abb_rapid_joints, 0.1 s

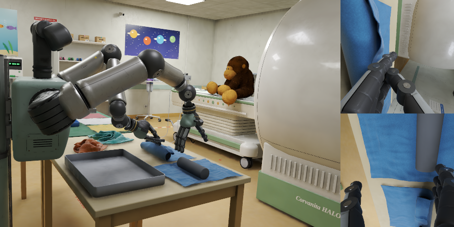R joints 121 1 -127 67 -61 32 -29, 678 -25 907, 20 3 -98, -97 -13 -20, 126, tips 0 -76 145, 23 74 147, 0 74 147, -23 74 147. L joints 129 5 -142 131 -73 -51 47, 593 165 899, 91 12 -40, 40 5 92, 0, tips 0 -20 143, 23 -9 155, 0 -32 158, -23 -10 155. Torso joints 572. Base. Camera 14 -1173 1233, 42 89 -15, 91 -42 5
T_ROB_R: MoveAbsJ [120.7,0.7,-126.6,66.8,-61.1,31.8,-28.9], vmax, fine, tool0;
T_ROB_R: g_MoveTo 126.1;
T_ROB_R: Set_thumb [0.0,-76.1,145.0];
T_ROB_R: Set_index [23.0,74.4,146.7];
T_ROB_R: Set_middle [0.0,74.2,146.6];
T_ROB_R: Set_ring [-23.0,74.4,146.7];
T_ROB_L: MoveAbsJ [129.1,4.6,-142.0,131.3,-73.4,-50.8,46.5], vmax, fine, tool0;
T_ROB_L: g_MoveTo 0.0;
T_ROB_L: Set_thumb [0.0,-20.2,142.8];
T_ROB_L: Set_index [23.0,-9.4,155.4];
T_ROB_L: Set_middle [0.0,-32.0,158.0];
T_ROB_L: Set_ring [-23.0,-9.8,155.4];
Set_torso [571.9];
Set_base [0.0,0.0,0.0];

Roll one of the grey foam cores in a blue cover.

T_ROB_R: MoveAbsJ [120.7,0.7,-126.6,66.7,-61.1,31.8,-28.9], vmax, fine, tool0;
T_ROB_R: Set_thumb [0.0,-76.0,145.1];
T_ROB_R: Set_index [23.0,74.3,146.8];
T_ROB_R: Set_middle [0.0,73.6,146.7];
T_ROB_R: Set_ring [-23.0,74.3,146.8];
T_ROB_L: MoveAbsJ [127.0,4.4,-142.7,129.2,-75.1,-53.1,47.0], vmax, fine, tool0;
T_ROB_L: Set_thumb [0.0,-37.1,130.8];
T_ROB_L: Set_index [23.0,-9.8,155.7];
T_ROB_L: Set_middle [0.0,-17.0,157.0];
T_ROB_L: Set_ring [-23.0,-9.4,155.3];
